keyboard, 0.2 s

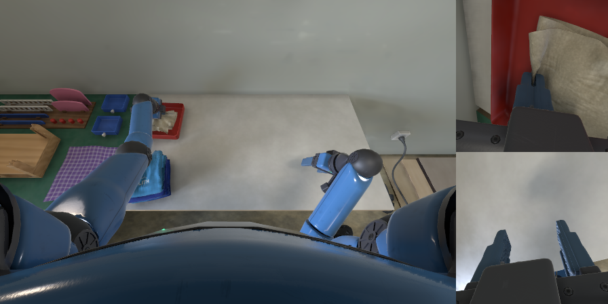R 322 654 287, -17 91 37, 92 28 -27, 60. L -350 780 653, 0 86 51, -5 51 -86, 3. Base. Camera 813, 0 88 47, 100 0 0

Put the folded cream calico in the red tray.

L> f5 w2
